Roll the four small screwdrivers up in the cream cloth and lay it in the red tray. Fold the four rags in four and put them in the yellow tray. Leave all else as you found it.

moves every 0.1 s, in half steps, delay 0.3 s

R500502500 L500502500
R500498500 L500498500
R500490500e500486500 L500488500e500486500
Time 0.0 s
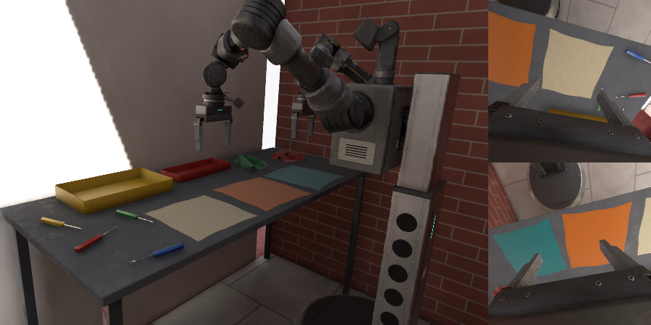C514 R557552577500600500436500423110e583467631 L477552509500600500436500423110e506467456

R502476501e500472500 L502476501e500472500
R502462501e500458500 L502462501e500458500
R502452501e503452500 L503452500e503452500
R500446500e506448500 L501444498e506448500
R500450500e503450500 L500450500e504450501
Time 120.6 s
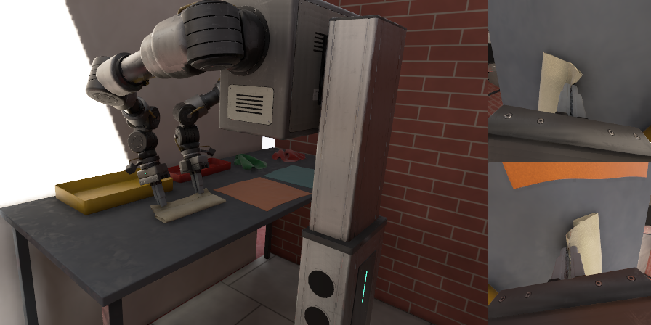C514 R463603541526592471571462441006e495503569 L437603509533592480429538560002e414505471

hold
hold
hold
hold
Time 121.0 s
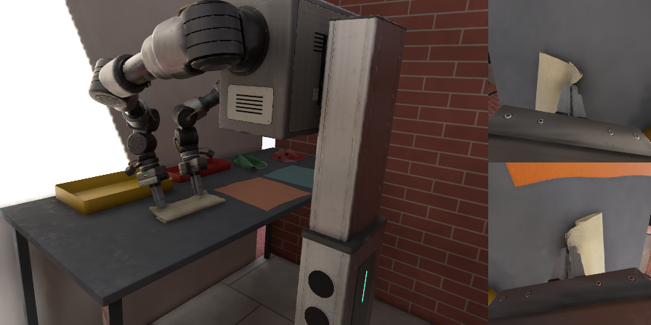C514 R462605542526592471571462441006e494504568 L436605509532592480429538560002e415506472

L500502500500498500510
R500502500500500500506 L497502500
hold
R497502500502502501509 L497502500500500500509
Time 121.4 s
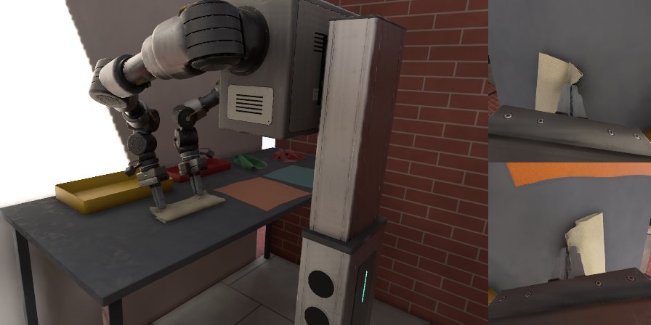C514 R462605542526592471571462441006e494505567 L436605509532592480429538560002e415506472

hold
hold
hold
hold
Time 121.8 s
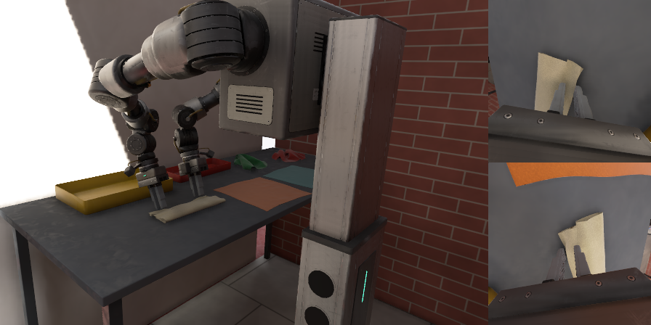C514 R462605542525592472571462441018e494505567 L436605509533592480429538559018e415506472

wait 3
R493504505505500504500 L492504506503500505500
R485506511509498508500 L484506513506500511500e494488498
R477506520512498513500 L476506519513500516500e488486495
R475506523514500517507 L472504523516500519507
R477494520514500520500 L476492522517500517500
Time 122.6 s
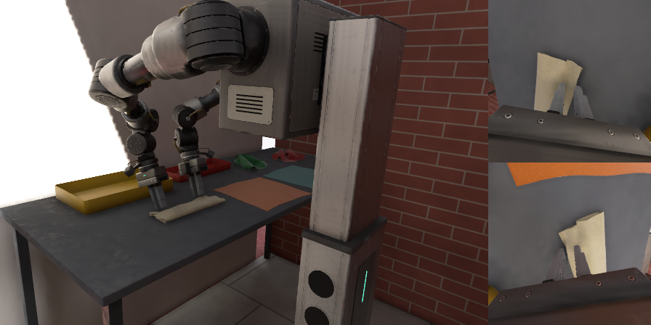C514 R461605542524593473571464440018e494505568 L435605510532593481428537559018e415506472

R487480510513500519515 L487480515515500516515
R494468500510500516500e521466534 L496470507514500512500
R501466493507500514512e521466531 L504468501513500509512
R508470488504500511500e521474528 L512470495510500506500
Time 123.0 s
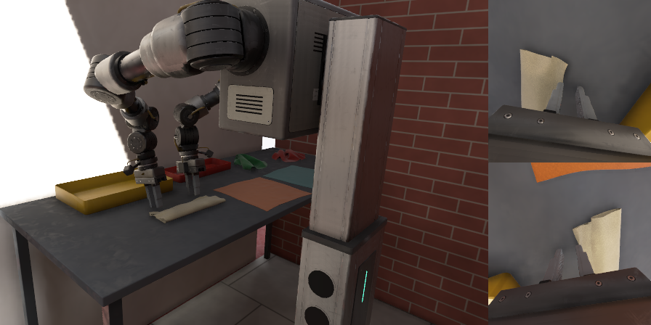C514 R456605546514597482575477438025e496503570 L430605514521597490425522562025e413504470

R513476482502500513512e523480528 L521474491510500506512
R520482477501502511500 L526482488510500503500
R522488474499502510511 L530488486509498502511
R522494471499500507500 L531494485507498501500
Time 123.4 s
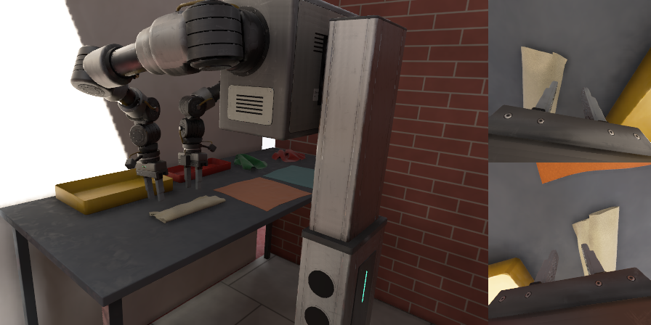C514 R456599545504599487577489437045e500497577 L430599514513599499424511564046e407499464

R522496471499500507512 L533496483507500501511
R523496470499500507500 L533498483508500499500
R523498470499500507511 L534498482508500499512
R525498471499500507500 L534496482507500501500
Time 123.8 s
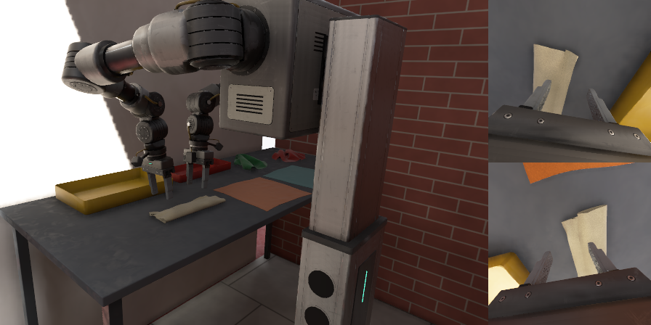C514 R460595540497599488577495436068e504496581 L436595512511599505423505564069e404498460

R523498473499500507503 L533496483507500501503
R517498480 L523498488
R509500487 L514500493503500500500
hold
